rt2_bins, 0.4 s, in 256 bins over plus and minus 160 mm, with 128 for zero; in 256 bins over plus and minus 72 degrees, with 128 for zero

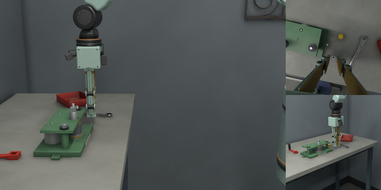R 403 -724 56, 0 0 -100, -75 -66 0, 32. Base. Camera 1315 198 440, -78 -58 -25, -60 80 0

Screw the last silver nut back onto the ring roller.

0 127 128 124 128 128 127 208 128 128 128
